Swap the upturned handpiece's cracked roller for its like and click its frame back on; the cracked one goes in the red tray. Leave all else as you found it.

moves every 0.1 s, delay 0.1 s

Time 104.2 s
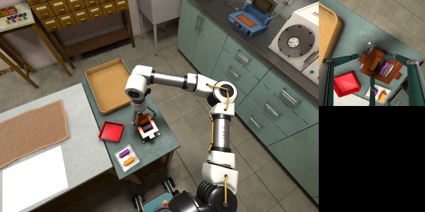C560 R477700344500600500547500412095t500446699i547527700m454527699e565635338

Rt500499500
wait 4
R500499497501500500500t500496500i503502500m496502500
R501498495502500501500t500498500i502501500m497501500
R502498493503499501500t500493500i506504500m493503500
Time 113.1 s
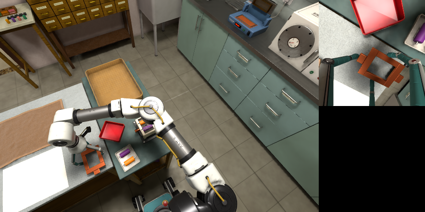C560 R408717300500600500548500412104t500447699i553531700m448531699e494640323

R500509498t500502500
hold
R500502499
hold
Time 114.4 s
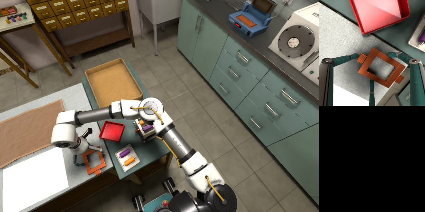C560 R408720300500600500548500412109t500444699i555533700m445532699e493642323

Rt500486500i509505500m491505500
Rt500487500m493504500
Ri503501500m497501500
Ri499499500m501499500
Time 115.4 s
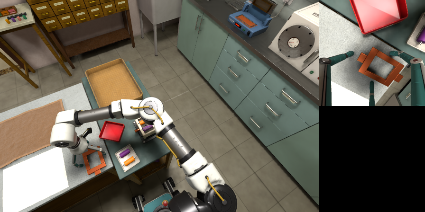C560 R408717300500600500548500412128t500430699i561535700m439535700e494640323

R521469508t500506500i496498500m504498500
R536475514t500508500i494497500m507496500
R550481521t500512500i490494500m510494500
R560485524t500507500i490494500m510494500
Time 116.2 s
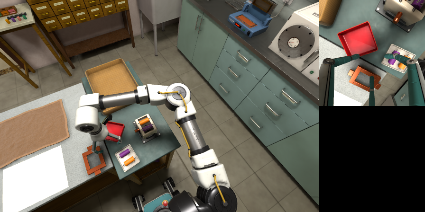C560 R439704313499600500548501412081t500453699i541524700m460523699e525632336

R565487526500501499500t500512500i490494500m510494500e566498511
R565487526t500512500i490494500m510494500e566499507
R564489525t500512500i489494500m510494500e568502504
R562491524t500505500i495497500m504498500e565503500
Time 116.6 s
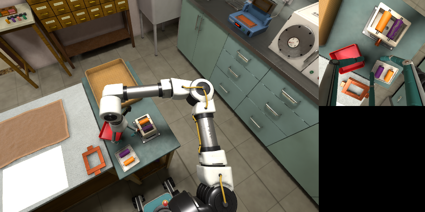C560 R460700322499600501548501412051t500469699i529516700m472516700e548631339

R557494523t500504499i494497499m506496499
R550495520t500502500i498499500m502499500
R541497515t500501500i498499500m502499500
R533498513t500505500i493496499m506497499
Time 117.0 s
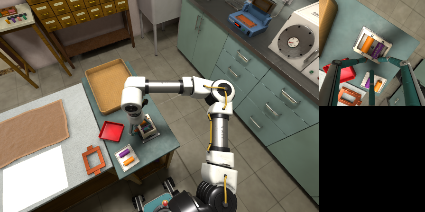C560 R477699329499600500548501412042t500473699i524514699m476514699e566634338

R523498509t500499500i499500500m501500500
R515499505t500504499i495497499m505497499
R507499502t500500501i501501501m498501501
hold
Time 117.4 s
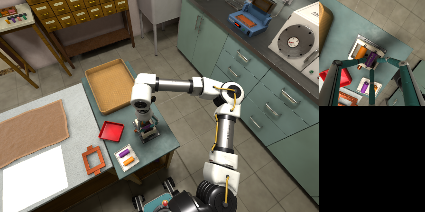C560 R484699332499600500548501412034t500476699i520512699m480511699e572635337

Rt500499501i502501501
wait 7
R500502498
R500507498
R500513498500500499500
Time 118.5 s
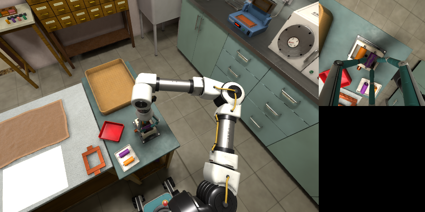C560 R484699332500600500548500412037t500475700i521513700m478513700e572635337

R500517498
R500516498
R500514498
R500510499
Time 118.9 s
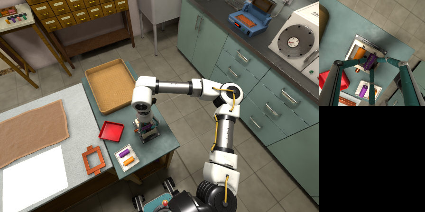C560 R484704332501600500548500412037t500475700i521513700m478513700e572637337

R499507499
R499505499
Ri504501501
R500501499i505501501
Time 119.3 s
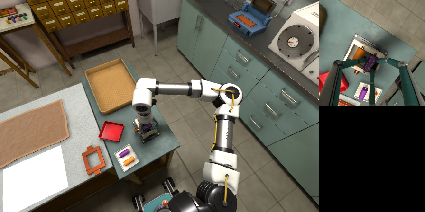C560 R484707332501600500548500412034t500475700i518512699m481513699e572638338

Rt500504500i500498501m500498501
Rt500501500i498497501m502497501
Ri502499501m503497501
Rt500505498i497497498m504497498
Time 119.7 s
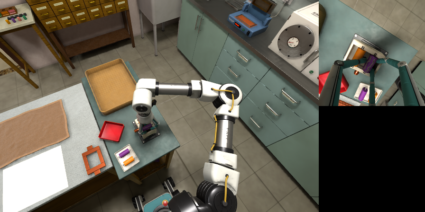C560 R484707332501600500548500412032t500475700i517511700m482512700e572639338

Rt500508498i496496498m505496497
hold
Rm503496499
Rm502497500
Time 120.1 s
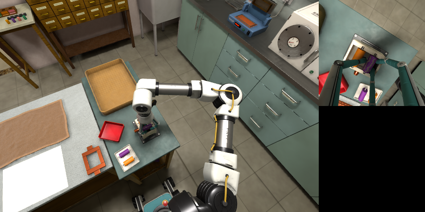C560 R484707332501600500548500412028t500476699i515511698m485511698e572639337

hold
hold
R499494498
R499488498
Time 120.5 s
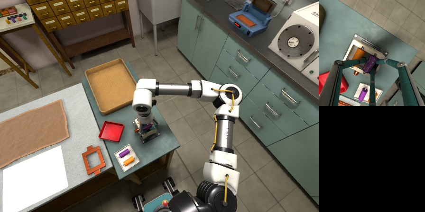C560 R484707332501600500548500412028t500476699i515511698m485511699e572638337

R498479498
R495473498
R484475499e487488501
R470480499e472487503
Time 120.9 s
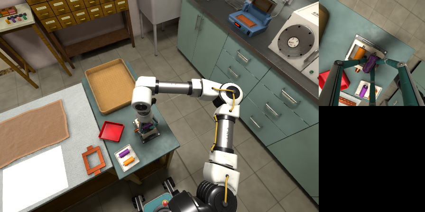C560 R483701332500600500548500412028t500476699i515511698m485511699e570635337

R454489498500499500500e457489505
R441495498
R434503497500498500500
R431509498
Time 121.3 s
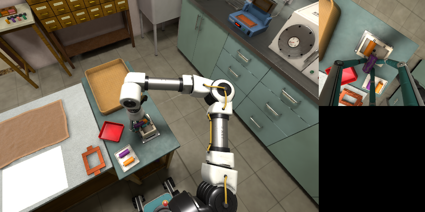C560 R468697331501600500548500412028t500476699i515511698m485511699e553632339

R432514498500498500500
R435516498501498501500
R442516498m502496499
R449515498t500507499i497496499
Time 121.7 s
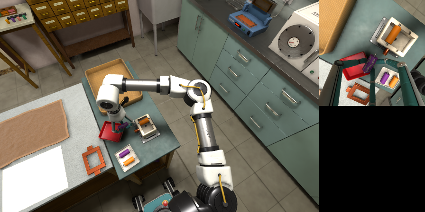C560 R447702331501600500550499414028t500476699i515511698m485511699e532634338

R458513498501499501500i498496499
R466510499t500506499m501497499
R476507499
R485504499
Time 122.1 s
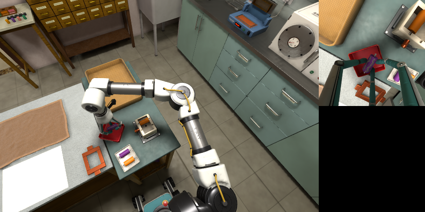C560 R434706331501600500551500414027t500477700i514511698m485511699e521636336

R492502498
R496500498
hold
hold
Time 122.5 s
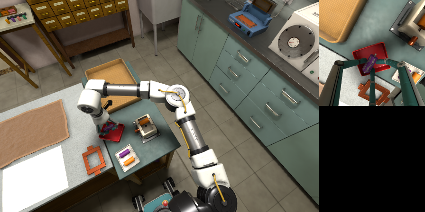C560 R431707331500600500551500414028t500477700i514511698m485511699e519637335

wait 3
R500503499
R500509500
R501518500499500500500
R500523500
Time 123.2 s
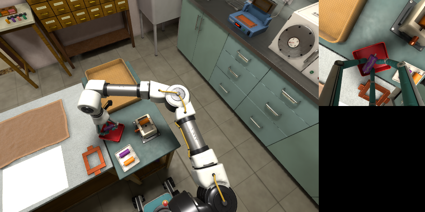C560 R431709332500600501551500414028t500477700i514511698m485511699e519638336

R500523500
R500519499
R500514499
R500510498
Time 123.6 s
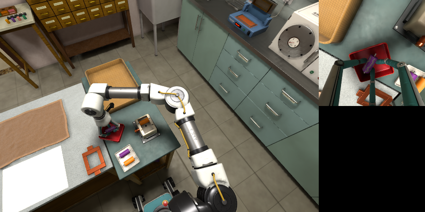C560 R431717332500600500551500414028t500477700i514511698m485511699e520642336

hold
hold
hold
hold
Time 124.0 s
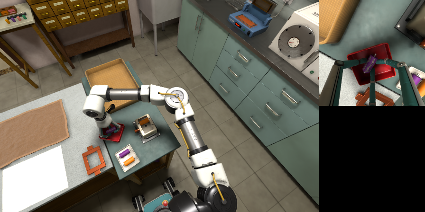C560 R431719332500600500551500414028t500477700i514511698m485511699e520643336

R500499499t500505499i500497500m500497500
Rt500502499i503499500m497499500
Rt500498500i507501501m493501501
Rt500497500i508502501m492502501
Rt500497500i507502501m493502501
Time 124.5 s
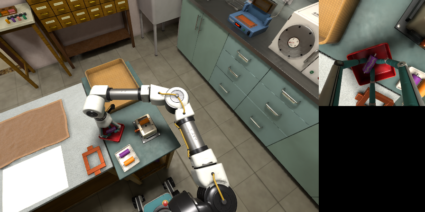C560 R431719332500600500551500414034t500475700i519512699m481512699e520643336

Rm497501500
Ri501500500
hold
Rt500501500m501500500
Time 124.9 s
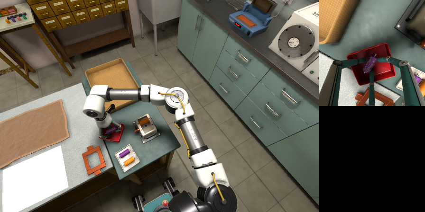C560 R431719332500600500551500414042t500473700i524514700m476514700e520643336

hold
R499496499
R499492499
R500484497
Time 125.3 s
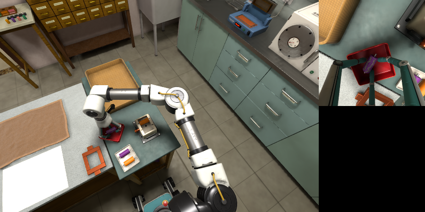C560 R431718332500600500551500414041t500473700i524513700m477514700e520642336

R502476494
R508475487500499500500t500499500m499500500
R515480476e514487502
R524488465501498500500i501500500e518488503
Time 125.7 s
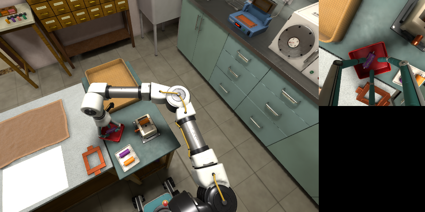C560 R433711329500600500552500415042t500473700i524513700m477514700e522638336

R530494455500498500500
R533497451500498500500t500499500i501501500
R532499452500498500500
R529500456500498499500
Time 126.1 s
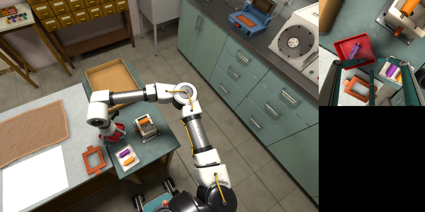C560 R441710316499600500553501416043t500472700i524514700m476514700e527636338

R526500460499498499500
R522499465499498499500
R519499471
R515499477
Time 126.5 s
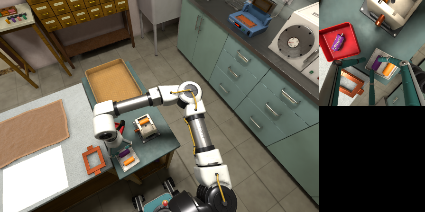C560 R451710303500600500556500417043t500472700i525514700m476514700e532635338

R510500483
R506499489
hold
hold
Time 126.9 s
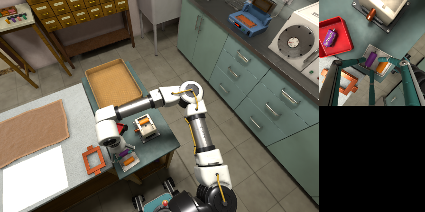C560 R453710298500600500556500417043t500472700i525514700m476514700e532635338

hold
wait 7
R500503499501499500500
R500507499
R501513499
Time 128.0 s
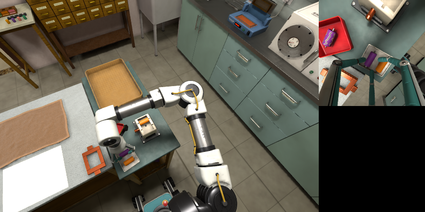C560 R454711298500600500556500417043t500472700i525514700m476514700e532635339

R501517500500499500500
R501518500
R500516499
R500511499
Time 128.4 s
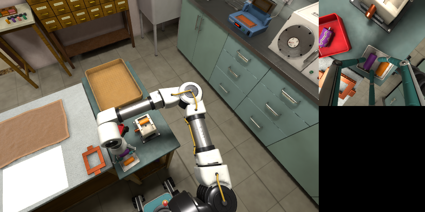C560 R454716299500600500557500418043t500472700i525514700m476514700e532638339

R500508498
hold
R499502499
R499500499
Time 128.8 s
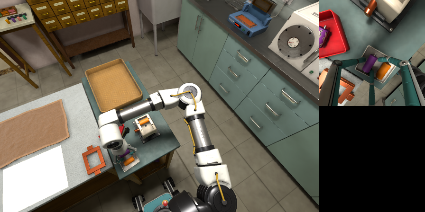C560 R454719299500600500557500418043t500472700i525514700m476514700e532640339

Rt500504500i497498500m503499500
Rt500506500i495497500m505497500
Rt500506500
Rt500501500i495497500m504497500
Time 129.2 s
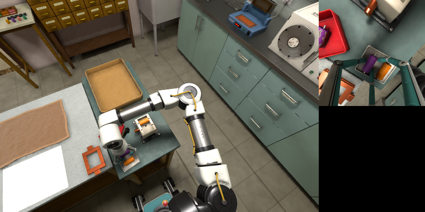C560 R454719299500600500557500418036t500475700i521512700m480512700e532640339

Rt500503499i498498499m502498499
Rt500508498i493495498m507495498
hold
Ri494496498
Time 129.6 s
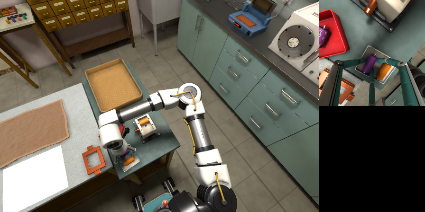C560 R454719299500600500557500418032t500476700i518511699m482511699e532640339

Rm504496498
hold
hold
R500495499
